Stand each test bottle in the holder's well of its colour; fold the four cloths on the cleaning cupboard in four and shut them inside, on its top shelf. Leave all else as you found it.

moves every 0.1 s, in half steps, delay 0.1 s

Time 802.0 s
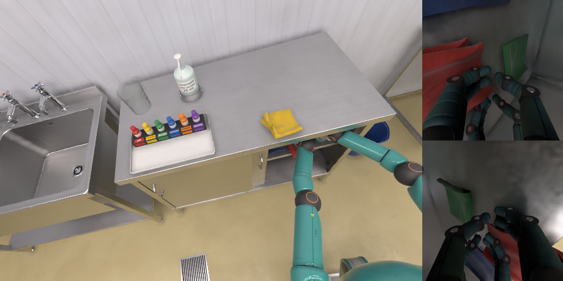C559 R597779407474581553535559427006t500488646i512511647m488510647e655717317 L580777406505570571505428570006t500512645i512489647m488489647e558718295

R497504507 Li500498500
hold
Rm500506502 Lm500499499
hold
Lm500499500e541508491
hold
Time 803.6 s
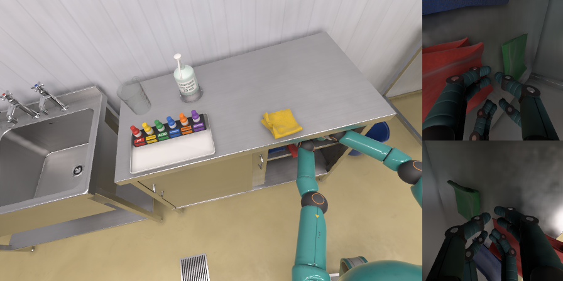C559 R597774408475579556532562428008t500488646i512511647m488514647e658716317 L580777406505569572505428569006t500512645i512489646m488489647e564719293

hold
Lt500503500i500494501m500496500
L499486506t500510500i500486501m500488500
L497466515t500509500i500484501m500486500e451478519
L498462511m500490500e421468524
L494480491i500499499m500498500e403464523
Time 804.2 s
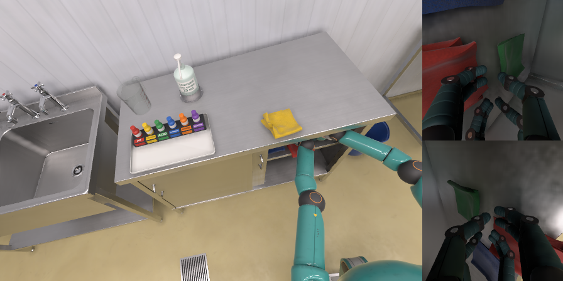C559 R597774408475579556532562428006t500488646i512511647m488511647e658716318 L580774408505569572505428569022t500519645i512479647m488480647e559717295

L489492470i500504499m500502500
L483496459
L489498468
L497500486
hold
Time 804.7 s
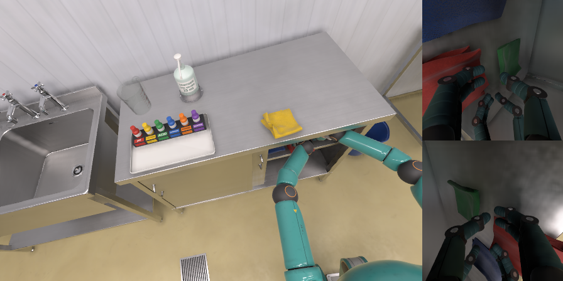C559 R597774408475579556532562428006t500488646i512511647m488511647e658716318 L576771402505569572505428569026t500521645i512479647m488479647e536707299

hold
hold
L502500498
R500496498500502500500 L496498493t500495500i500507500m500505500
R494490491502508502500 L485492481500498498500i500510500
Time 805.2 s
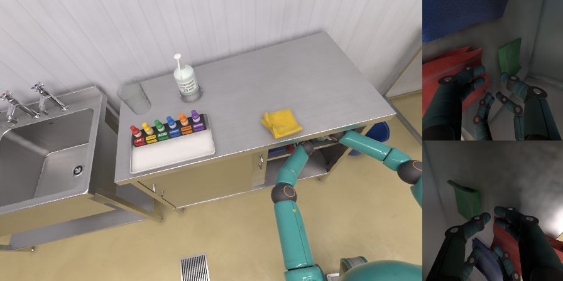C559 R597774408475579556532562428006t500488646i512511647m488511647e658716318 L576771401505569572505428569025t500521645i512479647m488479647e535707299

R488486484502514502500 L477488468t500495500i500505500m500505500
R487486480504516501500 L473486463502498498500t500495500i500505500m500505500
R487488480504516501500 L476486464502496498500t500495500i500503500m500505500
R488492482502516502500 L476486464500496498500t500496499i500504499m500503499
R486494483502516502500 L478486464500498498500t500497498m500503498
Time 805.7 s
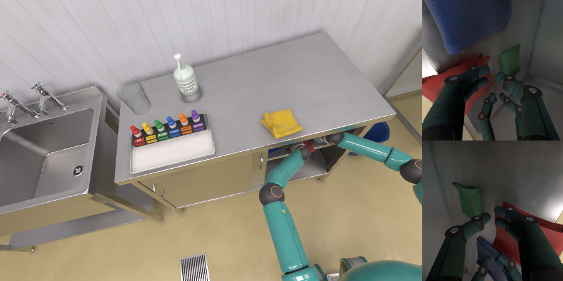C559 R595771404481577561523564427006t500488646i512511647m488511647e660715318 L571768394504568573503427568010t500514645i512487647m488486647e522701298

R484496481502516502500 L478488464500498498500t500502499i500499499m500498499e458476487
R484498483502516500500 L478488464500496498500t500507501i500493501m500494501
R484500485500516500500 L479484462499496496500t500510502i500490501m500491502
R480502484498516500500 L481484461499496496500m500493501
R480500484498518500500 L484484463m500496500
